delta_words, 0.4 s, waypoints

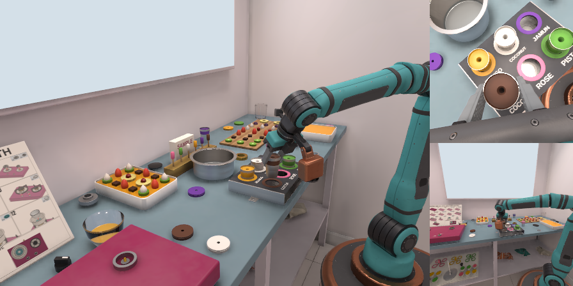R 184 389 933, -24 85 46, 88 0 47, 50. Base. Camera 524, -1 33 94, 100 2 0

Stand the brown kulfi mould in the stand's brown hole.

R down 9 near 3 tipaway 0 close 10 B500500500
